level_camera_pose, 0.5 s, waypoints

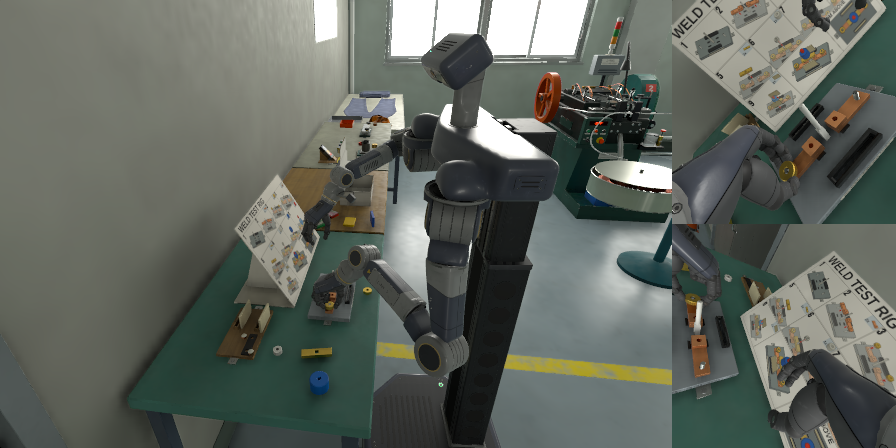R -76 691 1174, 0 100 0, -85 0 -52, 41, tips 15 19 125, 24 75 126, 6 74 125, -10 40 66, -21 39 60. L -34 763 901, 0 100 -1, 92 0 -39, 20, tips 19 -29 123, 23 -64 125, 5 -63 124, -10 -40 63, -21 -39 57. Base. Camera 805, -1 47 88, 100 2 0
R481673544500600500415500448041t500500500i500500500m500500500r500500500l500500500 L492691475500600499592500461020t500500500i500500500m500500500r500500500l500500500 B500500500

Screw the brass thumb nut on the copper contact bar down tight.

Rm500500501 L492691476500600500522500402001t495472489i498518494m500513494r500500495l500500496
